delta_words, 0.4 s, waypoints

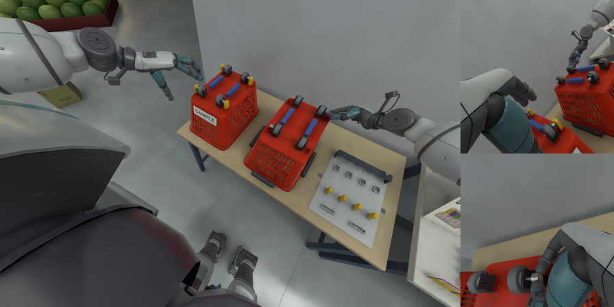R 459 542 512, -81 48 33, 54 43 72, 3, tips 24 40 134, 27 72 136, 8 55 83. L -179 392 517, 40 91 14, -85 42 -32, 119, tips 21 14 152, 30 -130 154, 6 -130 154. Base. Camera 809, 0 87 49, 100 0 0

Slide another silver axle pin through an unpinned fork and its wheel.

R left 7 up 1 away 5 tipaway 0 close 3t500503499i500497499m500500499 L right 0 tipaway 0i500500500m500500500 B500499500
